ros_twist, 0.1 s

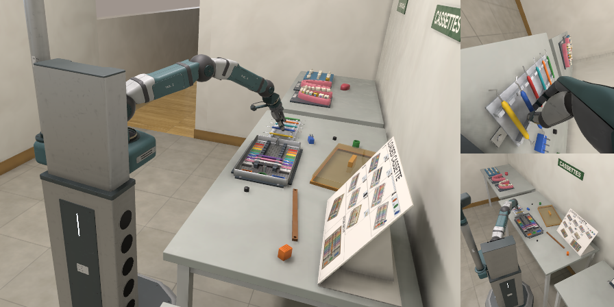R 747 -401 48, -2 -47 -88, 99 8 -7, 0, tips 15 37 124, 16 57 125, 7 44 66. Base. Camera -933 -759 656, 86 31 -41, 37 -93 7

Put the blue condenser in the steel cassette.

twist: {linear: {x: -0.103, y: -0.147, z: 0.043}, angular: {x: 0.00, y: 0.00, z: -0.21}}
gripper: {position: 0.000}
thumb: {thumb_x: 0.000, thumb_y: 0.000, thumb_z: 0.000}
index: {index_x: 0.000, index_y: 0.000, index_z: 0.000}
middle: {middle_x: 0.000, middle_y: 0.000, middle_z: 0.000}
cmd_vel: {linear: {x: 0.000, y: 0.000}, angular: {z: 0.00}}
